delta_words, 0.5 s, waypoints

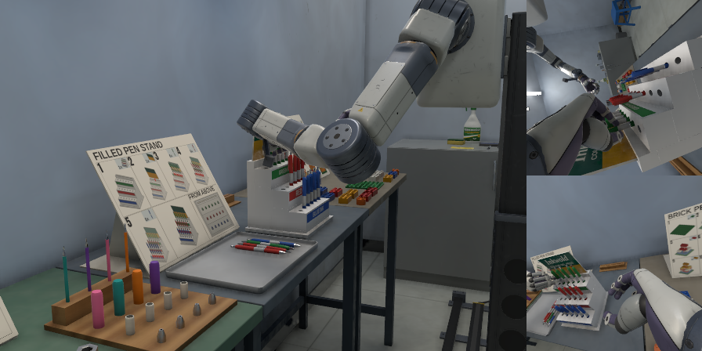R 266 149 1664, -39 57 -73, -85 8 51, 30, tips 15 24 124, 24 69 126, 7 69 125, -10 40 66, -22 39 60. L 21 187 1431, -31 49 81, -93 3 -37, 2, tips 15 -34 125, 16 -58 126, 6 -43 71, -10 -40 64, -21 -40 57. Base. Camera 1221, 0 17 99, 100 1 0

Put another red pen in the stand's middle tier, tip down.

R right 0 open 1t500499501m500500500r500500500l500500500 L near 1 tipaway 0 open 5t500503500i499496500m500500502r500500501l500500500 B500500500
